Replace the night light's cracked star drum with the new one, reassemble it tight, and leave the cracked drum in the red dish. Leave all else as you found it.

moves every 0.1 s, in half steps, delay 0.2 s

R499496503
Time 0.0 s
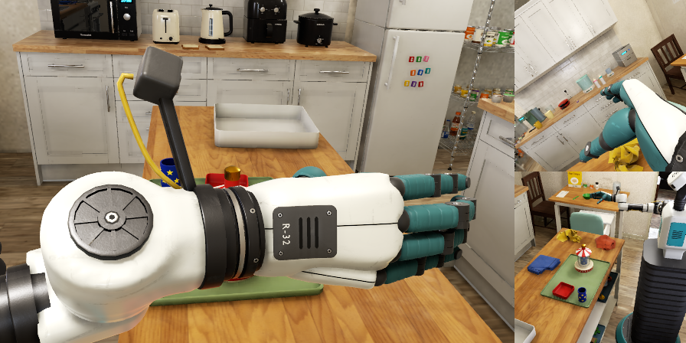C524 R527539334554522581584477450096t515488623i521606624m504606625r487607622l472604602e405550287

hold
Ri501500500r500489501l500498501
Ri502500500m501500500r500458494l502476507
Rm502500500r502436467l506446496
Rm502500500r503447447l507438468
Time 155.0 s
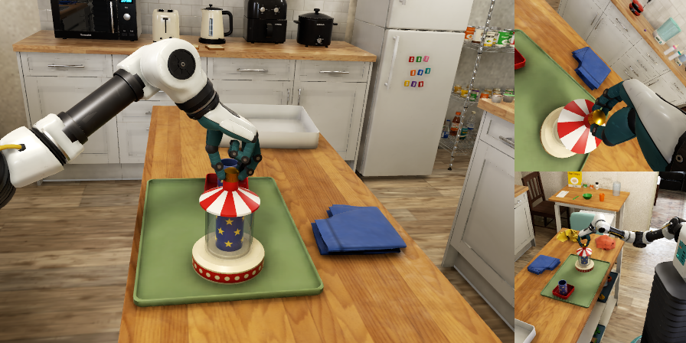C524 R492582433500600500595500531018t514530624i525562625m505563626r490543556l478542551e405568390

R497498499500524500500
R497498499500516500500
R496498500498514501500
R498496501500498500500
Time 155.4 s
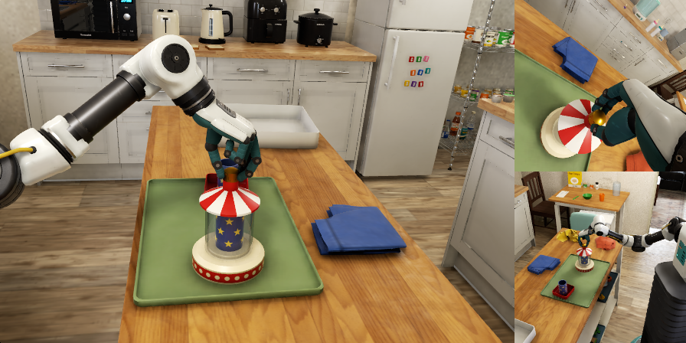C524 R492582433501600501600499508018t513530624i525561625m505564626r490543556l478542551e405572397

R498496501t510530488m500483492
hold
hold
hold
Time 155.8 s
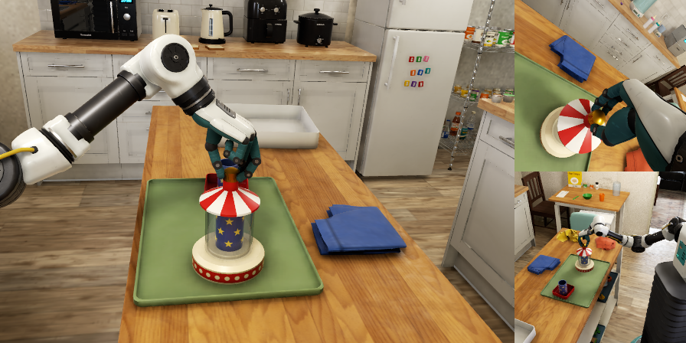C524 R492582433500600501600500506017t514530624i526562625m505563626r490543556l478542551e405572398

R497498503500514500500
R497498503498530501500i495483494
R499498503498536501500
R499498503498538501500
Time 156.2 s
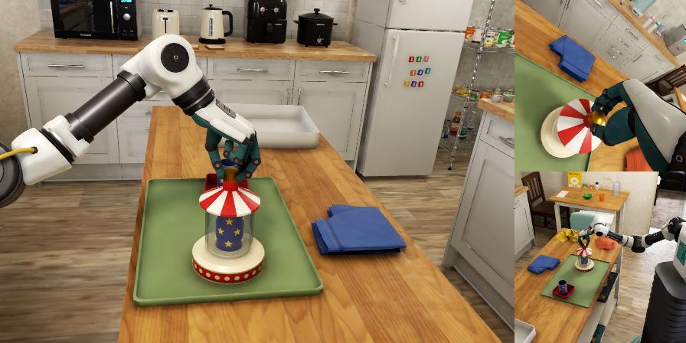C524 R492582433501600501600499503017t514530624i526562625m504563625r490543556l478542551e404572399

R498498501500538500500
R498498501500536500500t512531487
R498498501500528500500
R496498502500520500500
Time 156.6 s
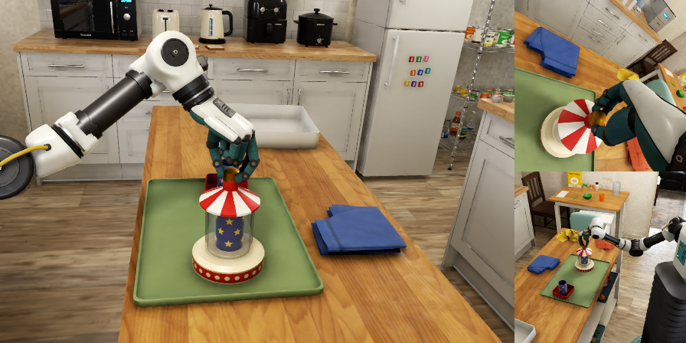C524 R492582433500600500597500477017t512530624i524561625m504563625r490543556l478542551e405573409

R496498502500514500500
R498496501500498500500
Rt515531487i496484493
R497496499
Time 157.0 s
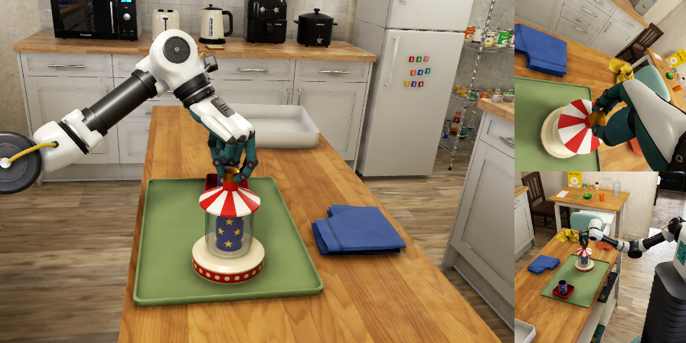C524 R492582433501600500593499463017t511530624i524561625m504563625r490543556l478542551e405573414

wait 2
Rt511524492i497487496m501488495
R498494501t504508498i499496499m501496498
Rt500499500i500501500m500501500
Rt500497500i500503500m499503500
